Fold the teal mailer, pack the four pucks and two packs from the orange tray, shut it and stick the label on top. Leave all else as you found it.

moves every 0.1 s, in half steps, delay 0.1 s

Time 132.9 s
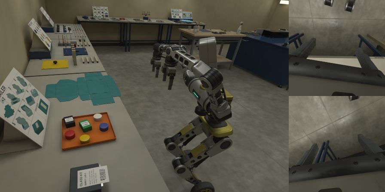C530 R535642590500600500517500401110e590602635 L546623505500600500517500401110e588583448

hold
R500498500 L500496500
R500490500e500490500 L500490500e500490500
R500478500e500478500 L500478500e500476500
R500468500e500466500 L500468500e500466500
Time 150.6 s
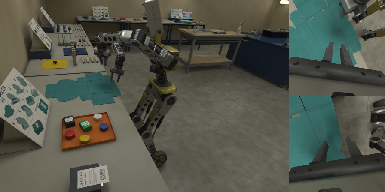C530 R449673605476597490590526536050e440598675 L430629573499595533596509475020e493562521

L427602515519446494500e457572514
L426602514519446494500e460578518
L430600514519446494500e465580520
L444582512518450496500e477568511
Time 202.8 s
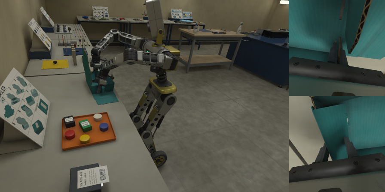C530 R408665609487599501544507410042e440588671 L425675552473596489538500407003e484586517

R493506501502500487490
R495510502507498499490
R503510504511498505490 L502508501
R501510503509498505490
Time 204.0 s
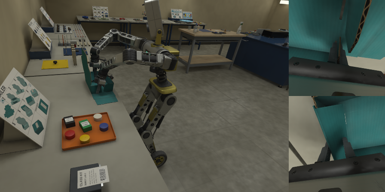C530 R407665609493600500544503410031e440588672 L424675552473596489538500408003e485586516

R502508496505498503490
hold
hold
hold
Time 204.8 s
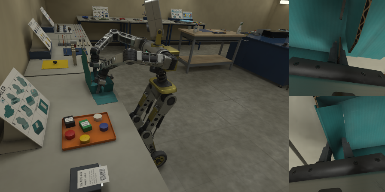C530 R407665610493600501544504410027e440588671 L424675552473596489538500408003e485586516

hold
R504508493504496500490
hold
hold
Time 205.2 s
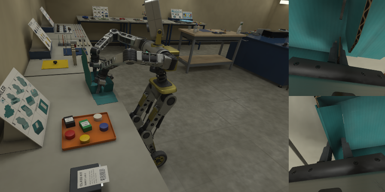C530 R407665610492600501544504410025e440588671 L424675552473596489539500408003e485586516

hold
hold
R504508493502498501504
hold
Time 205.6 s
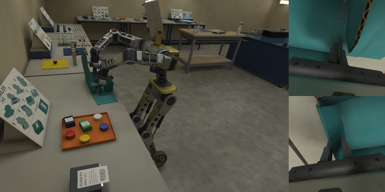C530 R407665610492600501544505410024e440588671 L424675552473596489539500408003e485586516

hold
hold
R504510493498498504510 L498512504
R504514493494498508512 L498514504
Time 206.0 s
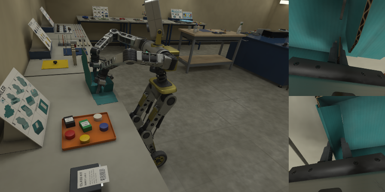C530 R407666609491600501544505410034e440588671 L424675552473596489539500408003e485586516

R499518497490498515500 L500518500
R496522496489498521503 L500522500
R495522493488500523500 L501526498
R494522495488500523500 L501530498
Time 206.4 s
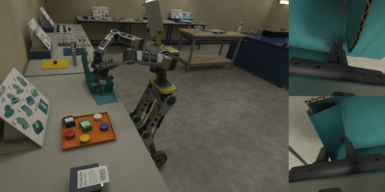C530 R407669608476597493544504410039e441590676 L424675552473596489539500408003e485586516

R494522495488500523500
R495522493488500523500 L501530498
R495520493489500521500
R498520495492500516500
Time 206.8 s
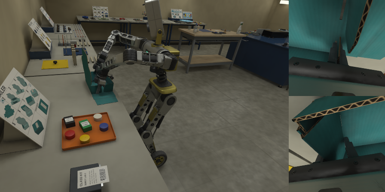C530 R406672608460590485543504410040e443593680 L424675552473595489538500408003e485586516

R498520495495500509500
R502526496
R502532496
R504538497
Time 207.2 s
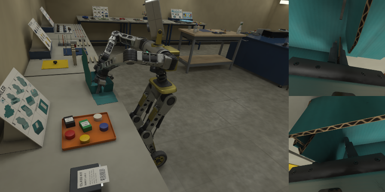C530 R405672607456588483543504410040e443594680 L424675552473595489538500408003e485586516

R502538496
hold
hold
hold
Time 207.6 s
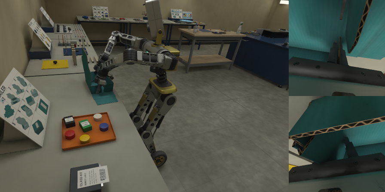C530 R405673607457589483543504410040e443594680 L424675552473595489538500408003e485586516

hold
R501534498
R501524498 L502528496
R501514498499500502490
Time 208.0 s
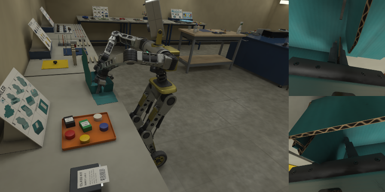C530 R406673607457589484543504410040e443594680 L424675552473595489538500408003e485586516

R498510499498500504490 L503526495
R498506499496498504478
R496506503
R496506504499498506490
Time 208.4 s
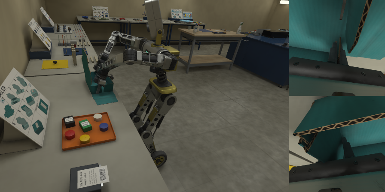C530 R405673609459590483542502409023e444594682 L424675552473596489538500408003e485586516

R495504502501498507490
R493504505
R493504505
R494504504
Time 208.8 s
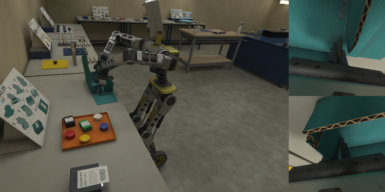C530 R405673610459589482543502410017e444594683 L424675552473596489538500408003e485586516

R494504504503500508493
hold
hold
hold
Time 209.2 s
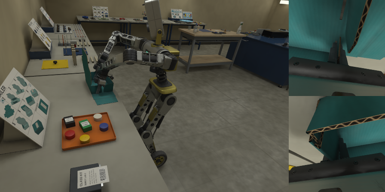C530 R405673610458589482543502410013e444594683 L424675552473595489538500408003e485586516

hold
R496504500502498505490
hold
R496506498504500506497
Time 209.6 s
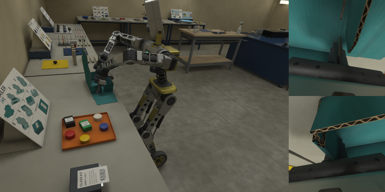C530 R404673611459589482543501410009e445594684 L424675552472595489538500408003e485586516

R496512498
R496520498
R496528498
R496536498
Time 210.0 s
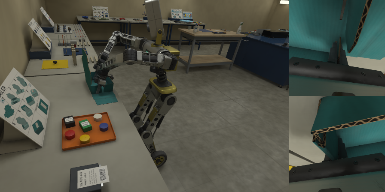C530 R404673611458589481543501410009e445594684 L424675552472595489538500408003e485586516

R496542498e490512484
R496548498504500504505
R496550498
hold
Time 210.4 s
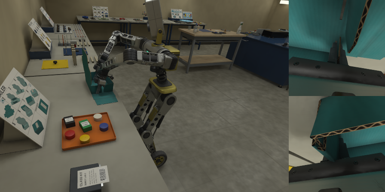C530 R404674610459589481544501410014e444594683 L424675552472595489538500408003e485586516

hold
hold
R494542499
hold
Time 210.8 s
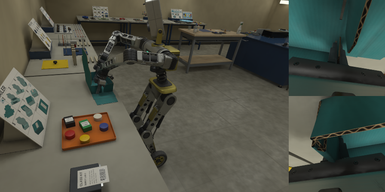C530 R405674610459589481544502410014e444594683 L424675552472595489538500408003e485586516

hold
R494528499
R494514499503504508505
R494502499
